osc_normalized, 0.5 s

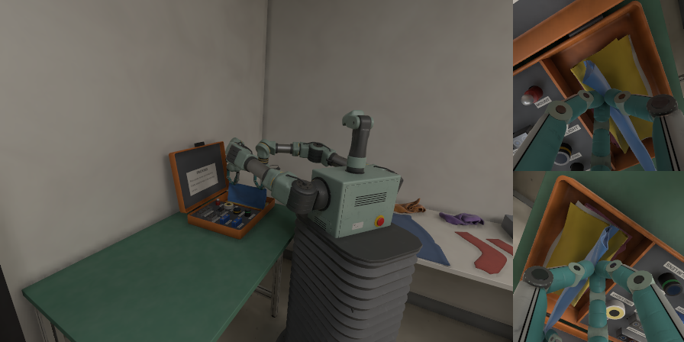R 552 146 148, 9 0 -100, -68 73 -6, 0, tips 0 -14 145, 6 1 147, -4 1 147. L 684 269 144, 15 1 -99, 68 -72 9, 2, tips 0 16 144, 4 1 147, -6 1 147. Base. Camera -607 678 622, 88 -38 -28, -39 -92 4

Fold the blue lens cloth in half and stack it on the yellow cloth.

[-0.074, 0.097, 0.126, 0.038, 0.024, 0.015, 0.86, 0.000, 0.000, 0.000, 0.000, 0.000, 0.000, 0.000, 0.000, 0.000, -0.077, 0.099, 0.119, 0.040, 0.052, 0.002, 0.80, 0.000, 0.000, 0.000, 0.000, 0.000, 0.000, 0.000, 0.000, 0.000, 0.000, 0.000, 0.000]
